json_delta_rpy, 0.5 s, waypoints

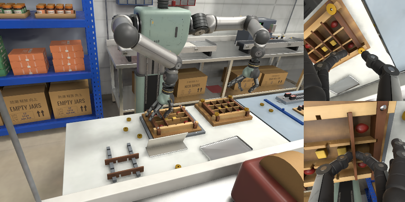R 381 -82 70, 2 -11 -99, 0 -99 11, 0, tips 0 -11 144, 23 80 145, 0 7 146, -23 85 142. L 378 455 171, 0 0 -100, 62 78 0, 28, tips 0 24 145, 23 -101 131, 0 -22 147, -23 -103 129. Base. Camera 1252 -458 713, -81 29 -50, 31 95 4

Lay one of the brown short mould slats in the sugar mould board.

{"right": {"position": {"x": 0.0, "y": 1.6, "z": 5.4}, "rotation": {"roll": 0.4, "pitch": -1.4, "yaw": 0.5}, "thumb": {"thumb_x": 0.0, "thumb_y": 9.8, "thumb_z": -4.5}, "index": {"index_x": 0.0, "index_y": -0.3, "index_z": 0.2}, "middle": {"middle_x": 0.0, "middle_y": -17.4, "middle_z": -8.4}, "ring": {"ring_x": 0.0, "ring_y": -0.1, "ring_z": 0.1}}, "left": {"position": {"x": 0.0, "y": 0.1, "z": 0.1}, "thumb": {"thumb_x": 0.0, "thumb_y": 0.1, "thumb_z": 0.0}, "index": {"index_x": 0.0, "index_y": -2.7, "index_z": -2.6}, "middle": {"middle_x": 0.0, "middle_y": 0.5, "middle_z": -0.1}, "ring": {"ring_x": 0.0, "ring_y": -0.8, "ring_z": -0.3}}}
